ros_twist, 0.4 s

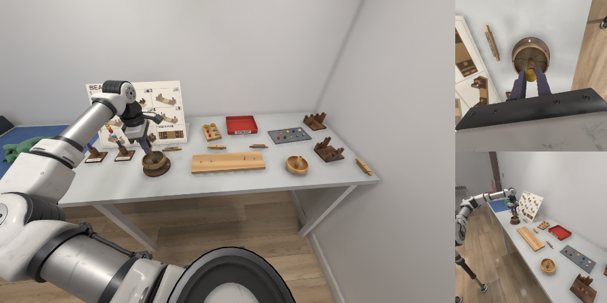R 681 341 113, 0 -1 -100, -96 -28 0, 20. Camera 252 4 519, 72 4 -69, 5 -100 0

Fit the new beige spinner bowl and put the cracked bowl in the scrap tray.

twist: {linear: {x: 0.000, y: -0.001, z: 0.003}, angular: {x: 0.00, y: 0.01, z: 2.20}}
gripper: {position: 0.008}
